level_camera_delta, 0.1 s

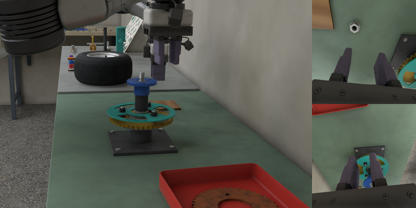R 27 147 908, 0 100 0, -96 0 -30, 23. L 13 269 1322, 0 100 0, 9 0 -100, 44. Base. Camera 418, 1 27 96, 100 -3 0

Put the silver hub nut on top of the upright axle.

R500499500 L504543523500490500500 B500500500
